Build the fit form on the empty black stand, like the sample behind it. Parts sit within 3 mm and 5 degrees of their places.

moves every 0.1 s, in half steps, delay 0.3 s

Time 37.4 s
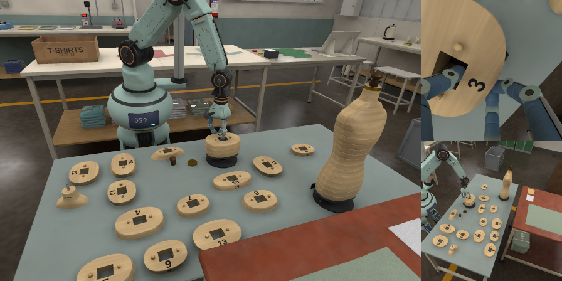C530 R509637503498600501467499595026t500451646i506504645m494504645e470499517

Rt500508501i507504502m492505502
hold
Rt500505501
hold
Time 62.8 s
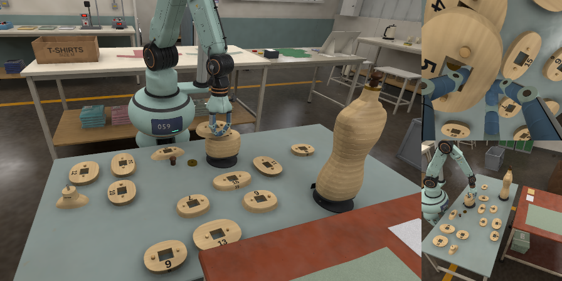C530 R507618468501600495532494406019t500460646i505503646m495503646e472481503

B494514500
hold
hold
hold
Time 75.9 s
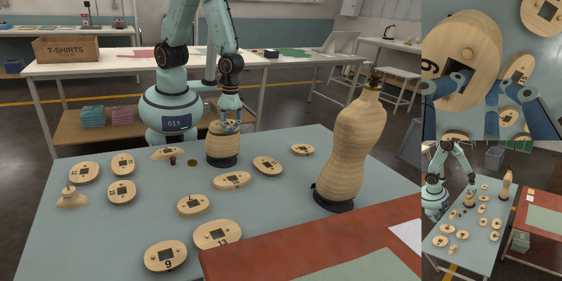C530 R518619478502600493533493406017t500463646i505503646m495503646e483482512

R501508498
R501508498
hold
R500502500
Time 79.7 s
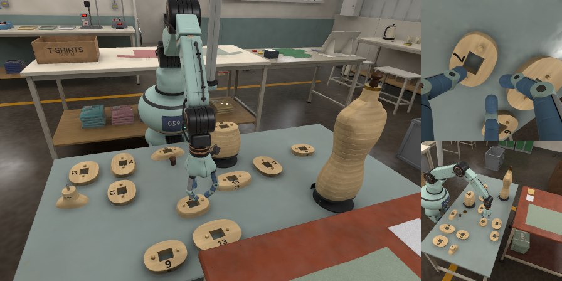C530 R492640406501600498544498410042t500455646i518510646m482510646e476520469

R500502500500500500500
hold
hold
R501518498
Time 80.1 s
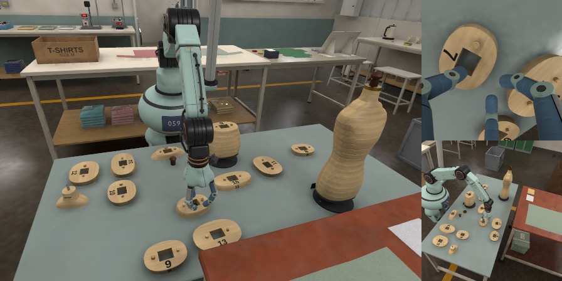C530 R491647403501600497545497411042t500455646i518510646m482510646e476525467

R503536495
R504544498
R503540499
R500532500
R500522500
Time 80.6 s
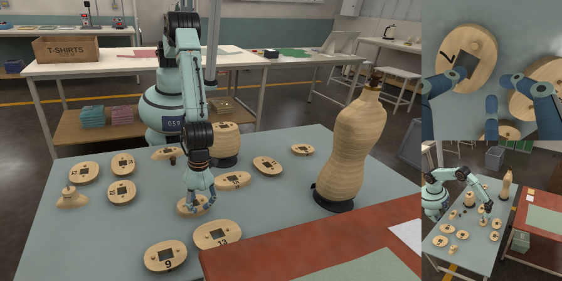C530 R491651403501600498545498411042t500455646i518510646m482510646e476528466

R500510500
R500504500
hold
hold
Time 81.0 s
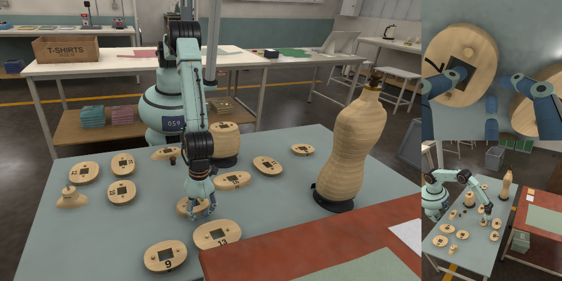C530 R491658403501600498545498411042t500455646i518510646m482510646e477533464

Rt500505500i496498500m504498500
hold
Rt500505500i496498500
Rt500505500i496498500m504498500
Rt500505500i496498500m504498500
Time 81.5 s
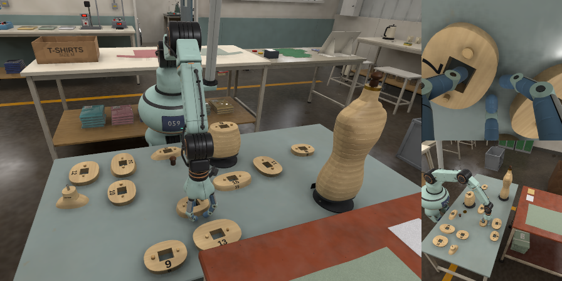C530 R491658403501600498545497411038t500457646i516509646m483509646e477534464

Rt500505500i496498500m504498500
Rt500505500i496497500m504498500
Rt500505500i496497500m504498500
Rt500500501i496497500m504498500
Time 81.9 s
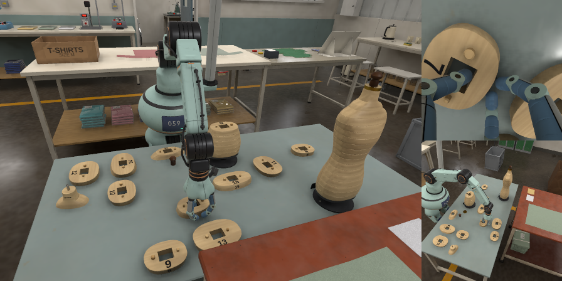C530 R491658403501600498545497411027t500463646i512507647m488507646e477534464

Rt500501500i499499500m500499500
Rt500510497i490494493m509494494
Rt500519493i481489486m517489487
Rt500524490i477485480m523486481
Ri479485483m521486483
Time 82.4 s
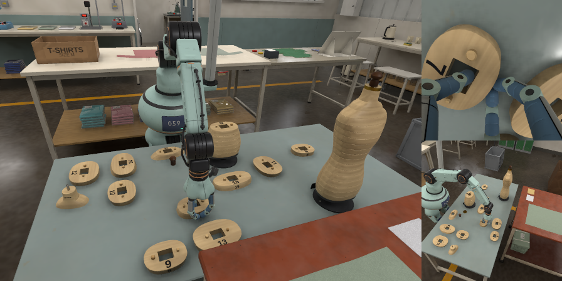C530 R491658403501600498545497411021t500465647i508505647m492505647e477534464

R500498500t500522491i478485482m522486482
R500488500t500522492
R501476503
R507454511500502500500
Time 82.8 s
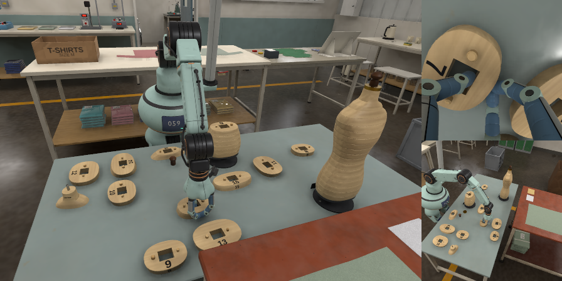C530 R491658403501600498545497411015t500468646i505505645m494505645e477534464

R516436523
R525424540502502501500
R531422550502502501500
R536424558500504500500
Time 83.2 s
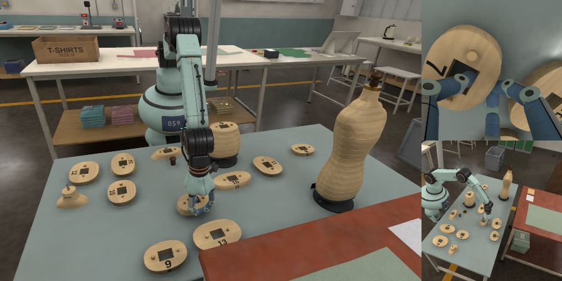C530 R492653404501600497544497410015t500468646i505505645m494505645e477529465

R534426564
R536430570502504501500
R536432572503504499500
R535438574503504499500
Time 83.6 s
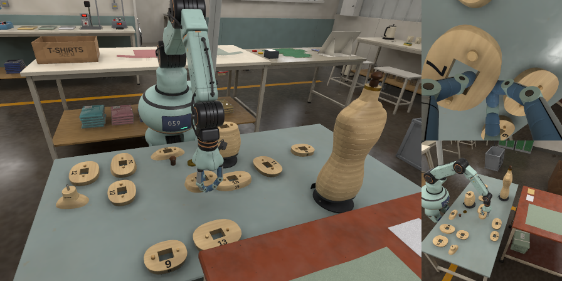C530 R499636414501600497543497410015t500468646i505505645m494505645e479512475

R532440579502504501500
R532444584502504501500
R529448589503504499500
R525454591503504499500
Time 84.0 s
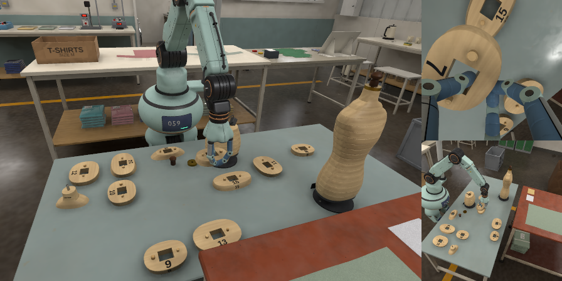C530 R506622430501600497540497408015t500468646i505505645m494505645e481498488

R522460594502504501500
R520468597502504501500
R515476597503504499500
R513488593503504499500
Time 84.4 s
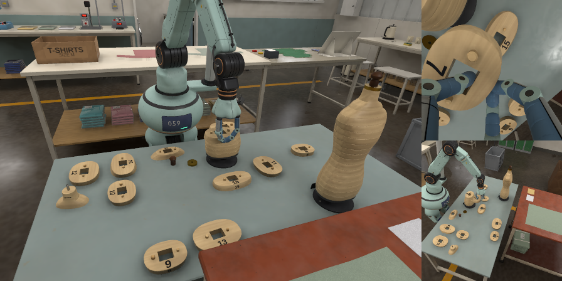C530 R513611448501600497537497407015t500468646i505505645m494505645e480486502

R508502581
R505518563
R504526541
R501526522
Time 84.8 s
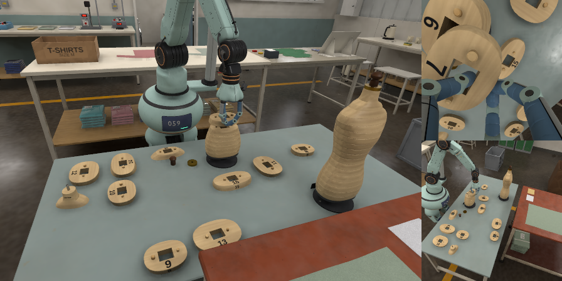C530 R516605469501600497534497406015t500468646i505505645m494505645e477478515

R500518507500502500500
R500510500
hold
R500500500
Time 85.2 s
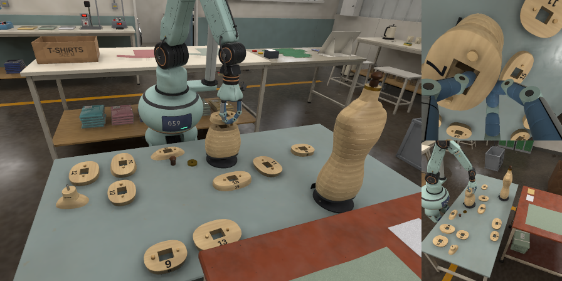C530 R517610479500600497534497406015t500468646i505505645m494505645e478478517

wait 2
R502504501
R502506501500498500500
R502508501
R502508501
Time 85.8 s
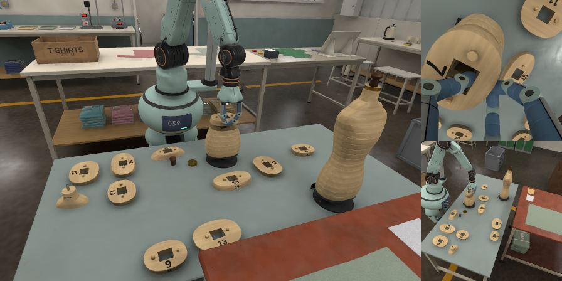C530 R517611479501600497533497406015t500468646i505505645m494505645e479479516

R500508500
R500508500
R500510500
R500510500
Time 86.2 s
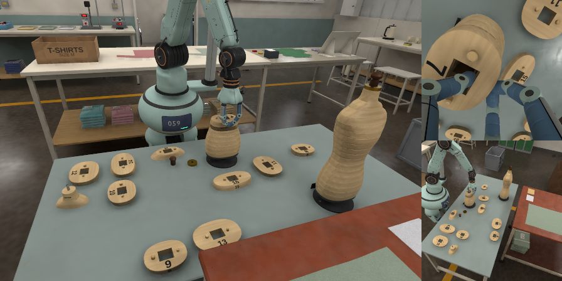C530 R517613480501600497534497406015t500468646i505505645m494505645e480479515

R500508500
R500508500498500499500
R501508498
R501508498
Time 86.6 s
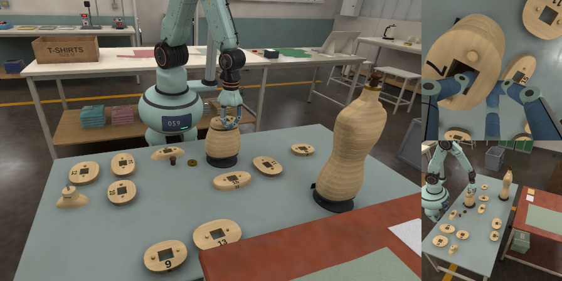C530 R517615479501600497534497406015t500468646i505505645m494505645e481480514

hold
hold
hold
Rt500491500i507502500m493503501
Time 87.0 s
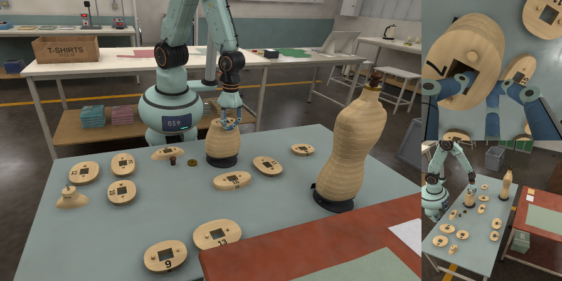C530 R518617479501600496534496406015t500468646i505505645m494505645e482481513

Rt500486500
Ri507502501m493503501
Rt500494500i509504502m491504502
Rt500503500i508504502m493503501
R500502500t500505500
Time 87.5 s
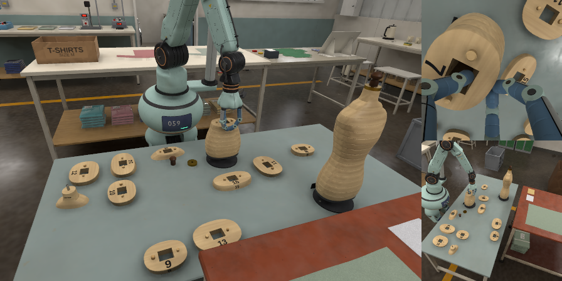C530 R518617479501600496534496406023t500462646i508506644m491506645e483481513

hold
hold
Rt500501501
hold
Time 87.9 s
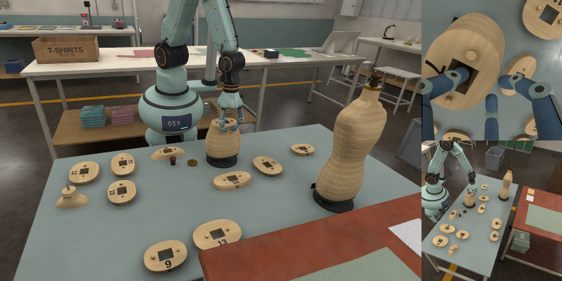C530 R518617479501600496534496406038t500457646i516509646m483510646e483481513

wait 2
R500488500
R502474501
R510462503500492500500
R523456504500482500500
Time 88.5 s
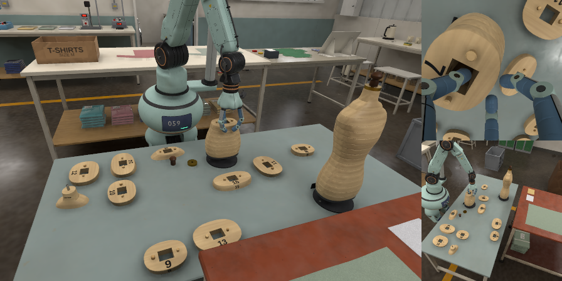C530 R518617479501600496534496406038t500461647i518510647m482510646e483481513

R551462511502466501500
R578474518502452501500
R591492523502440501500
R593504524502434501500
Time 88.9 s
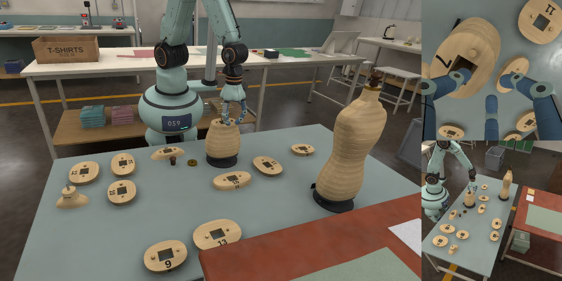C530 R521609480501600496543496410038t500461647i518510647m482510646e479478517

R587510525502430501500
R582514527501428498500
R577518527501428498500
R573522526502428501500
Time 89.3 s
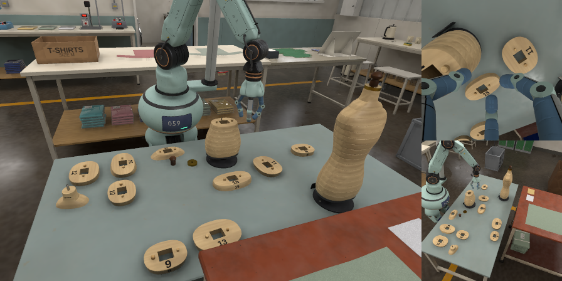C530 R541607485501600498578498438038t500461647i518510647m482510646e487481517

R568524526502430501500
R565524527500428500500
R563526527500428500500
R563528530500428500500
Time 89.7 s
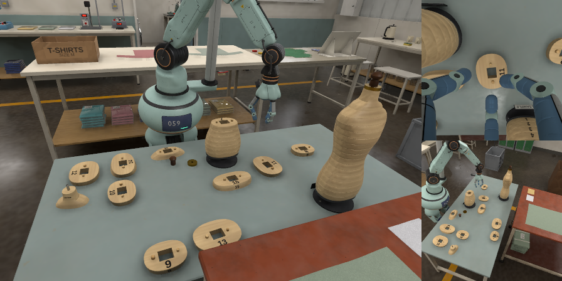C530 R557612491500600500599500488038t500461647i518510647m482510646e499487516

R563532530500428500500
R559532530498428499500
R560534533498428499500
R560536535498428499500
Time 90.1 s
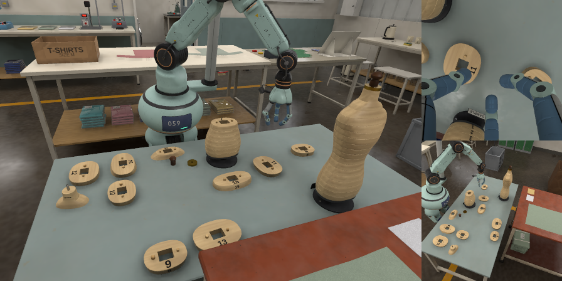C530 R571617497499600500591501541038t500461647i518510647m482510646e510495517

R558540536498428499500
R559542537497428501500
R562546541497428501500
R564550542498432499500
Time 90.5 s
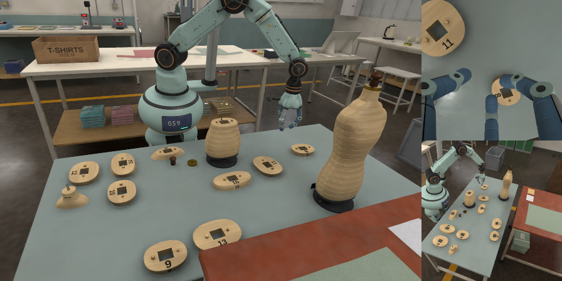C530 R583624503499600499562501578038t500461647i518510647m482510646e521504520

R564554545498436499500
R559554542498444499500
R547548534499458497500
R533540526501472498500
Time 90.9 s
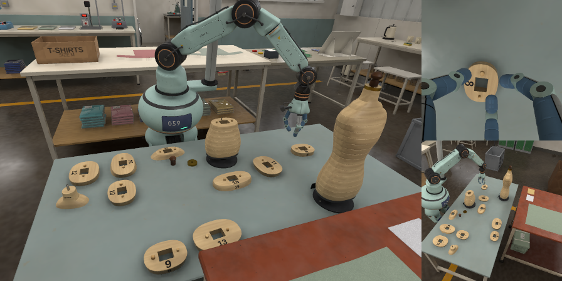C530 R598636512499600497507503600038t500461647i518510647m482510646e531516524

R520530517501482498500
R511520509498490499500
R503508502498496499500
hold
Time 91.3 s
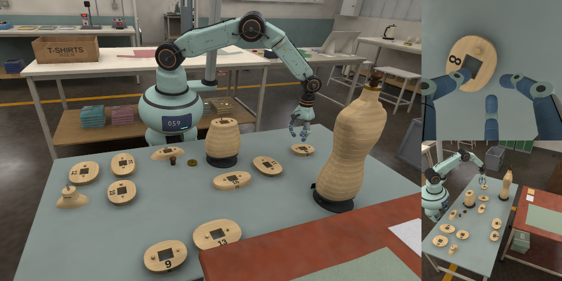C530 R607646519499600497478503598038t500461647i518510647m482510646e539529529

R500500500
hold
R500504500
R500518500
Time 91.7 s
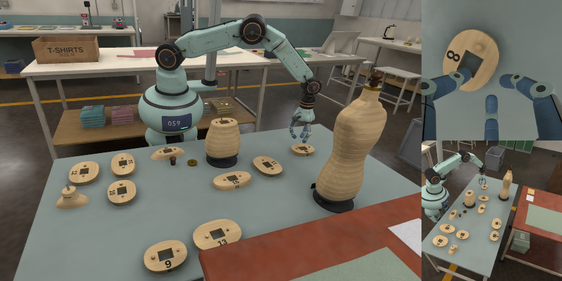C530 R608647520500600496475504597038t500461647i518510647m482510646e540531530

R501532503
R501540503
R500542500
R498534499
R500522500
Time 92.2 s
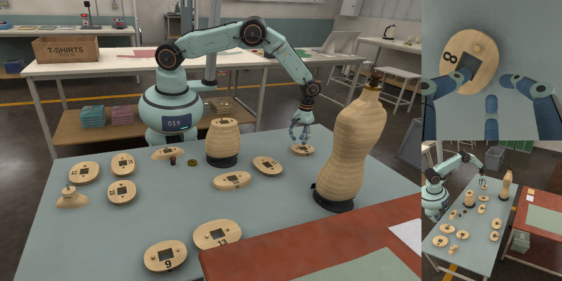C530 R608651520500600496475504597038t500461647i518510647m482510646e541534530

R500510500
hold
hold
hold
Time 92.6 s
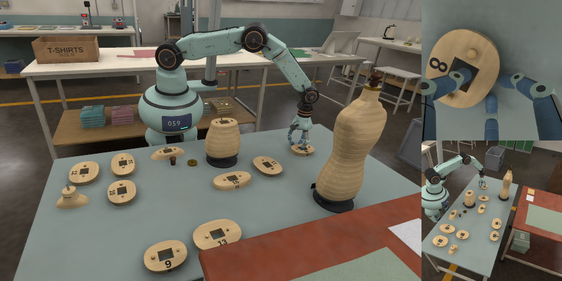C530 R608658520500600496475504597038t500461647i518510647m482510646e543539530

Rt500506500i495497500m504498500
hold
Rt500506500i495497500m504498500
Rt500506500i495497500m504498500
Rt500506500i495497500m504498500
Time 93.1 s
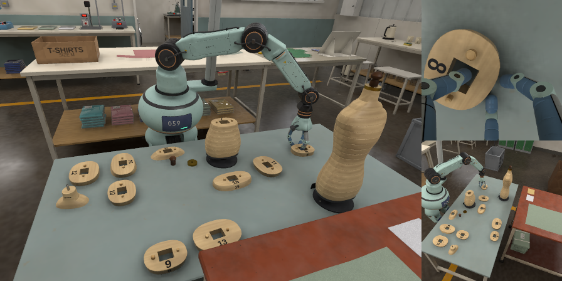C530 R608659520500600496475504597036t500462647i517510647m482510646e543539530

Rt500501499i495497499m504498500
Rt500503499i498498499m501499500
Rt500511496i489493493m509494494
Rt500520493i481488486m518489487
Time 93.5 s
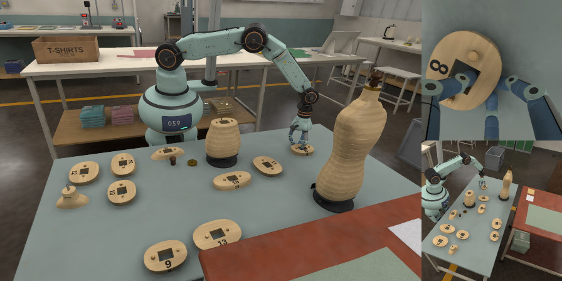C530 R608659520500600496475504597024t500469647i512507647m487508647e543539530

Rt500525489i476484480m523486482
Rt500524490i481484484m518486486
Ri483483485
hold
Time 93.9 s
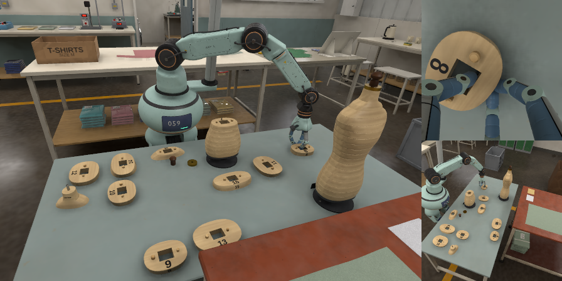C530 R608659520500600496475504597016t500470646i506507645m493506644e543539530

Rt500523490m516485486
R500498500
R498488499502502501500i484482486m516485487
R495476497502506501500
R482456492500518500500
R469436486498530499500i485481485m515484487
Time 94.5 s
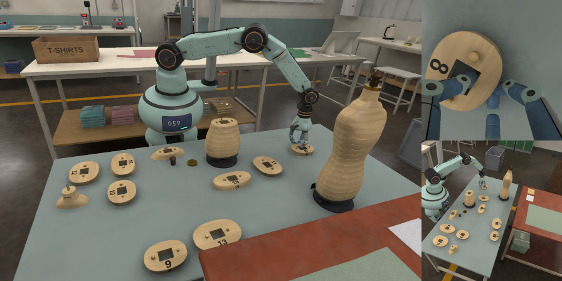C530 R608659520500600496475504597015t500471646i505506644m493506644e543539530

R454422480500544500500
R445418475500556500500
R442420473500562500500i486481486
R442424473502566501500
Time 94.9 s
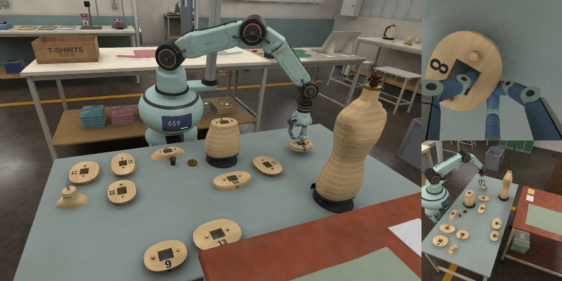C530 R605649519500600496488504599015t500471646i505506645m493506644e539530528

R443432474501568503500
R445438475499570502500i487481486m514484488
R445440475499570502500
R443442474501570503500
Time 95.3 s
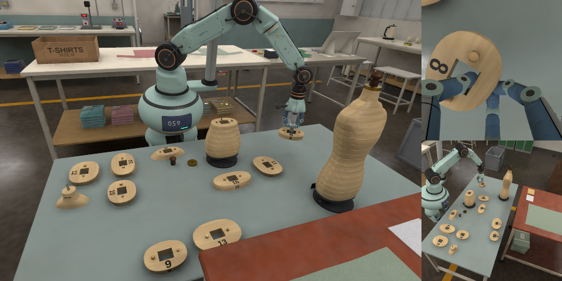C530 R592632513499600497533503594015t500470646i505506645m493506644e529511525

R445446475501570503500i488480486m513484488
R445450475501570503500
R442452473499570502500
R440456472499570502500t500525489i489480487m512485489
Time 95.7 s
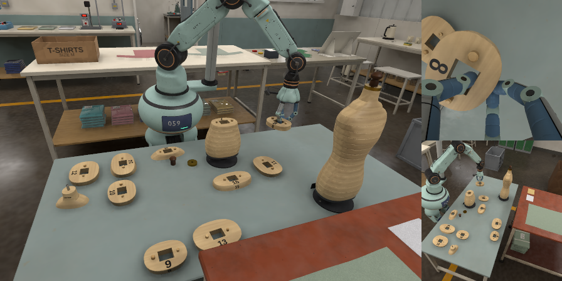C530 R580619508498600498576503565014t500470646i505505645m494505644e517499523

R438460471501570503500
R437464470501570503500
R432468470501570503500
R429474467501570503500i490480488m511484490
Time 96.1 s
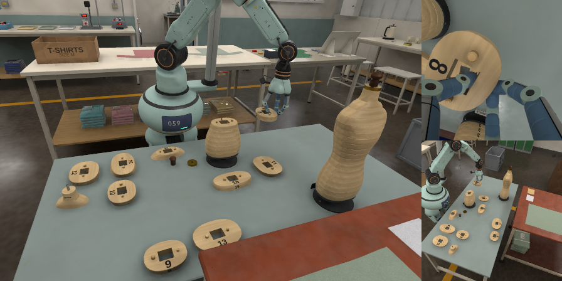C530 R567608502496600499599504517014t500470646i505505645m494505644e506489522

R423482464499568502500
R418486461499570502500
R412494460501568503500
R410502459501564503500i490480488m510484490
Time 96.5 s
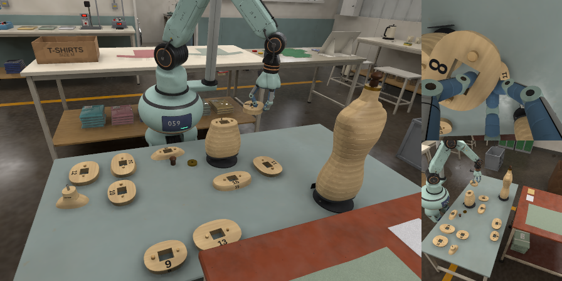C530 R554602497496600501596505471014t500470646i505505645m494505644e494483521

R412512460499560502500
R421518465499550502500
R436522472501536503500
R455524478502524501500m509483490
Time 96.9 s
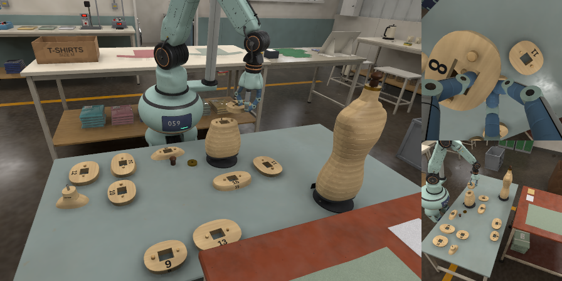C530 R533600487496600504564505423015t500470646i506505645m494505644e483478520

R473522487500514500500
R485514494499508502500
Ri491481489m508483490
R500502500
